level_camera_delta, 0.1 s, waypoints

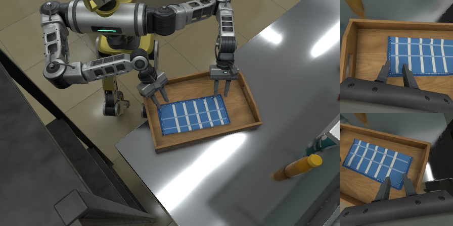R -32 852 435, 35 86 -36, -72 0 -70, 32. L 215 885 494, -1 84 -54, -100 0 1, 32. Camera 962, 0 91 41, 100 0 0

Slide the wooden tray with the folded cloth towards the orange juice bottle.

R507426501494497494500 L484462487499500500500
